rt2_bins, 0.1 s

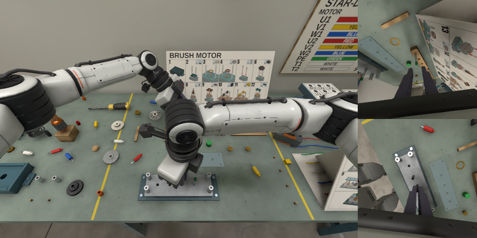R 321 -8 73, 0 0 -100, 87 -50 0, 6. L 543 -58 97, -17 -62 -77, 97 -26 -1, 26. Base. Head 0 48. Camera 149 0 530, 67 0 -74, 0 -100 0

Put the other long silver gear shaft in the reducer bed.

0 128 128 125 128 128 128 254 128 129 122 128 128 128 202 128 128 128 128 128
